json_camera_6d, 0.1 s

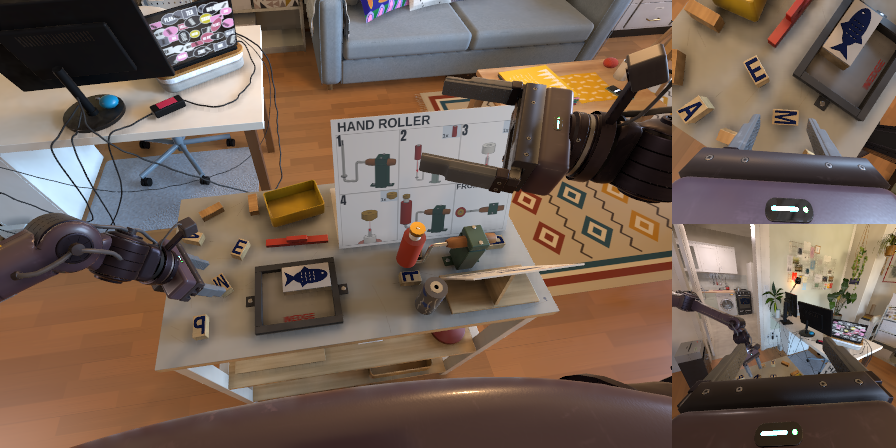R 121 -114 369, -93 -25 26, 34 -85 41, 110. L -264 113 686, 32 31 90, 61 65 -44, 67. Base. Head -8 56. Camera 692, 0 -56 -83
{"right": {"position": [0.121, -0.114, 0.369], "rotation": [-0.112, -0.471, -0.875, 0.342, -0.845, 0.411], "gripper": 0.110}, "left": {"position": [-0.264, 0.113, 0.686], "rotation": [0.722, -0.692, -0.024, 0.612, 0.654, -0.444], "gripper": 0.067}, "base": [0.000, 0.000, 0.000], "head": [-0.140, 0.976]}

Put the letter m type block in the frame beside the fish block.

{"right": {"position": [0.122, -0.114, 0.369], "rotation": [-0.113, -0.471, -0.875, 0.342, -0.845, 0.411], "gripper": 0.110}, "left": {"position": [-0.261, 0.118, 0.693], "rotation": [0.717, -0.697, -0.026, 0.619, 0.653, -0.436], "gripper": 0.057}, "base": [0.000, 0.000, 0.000], "head": [-0.140, 0.976]}
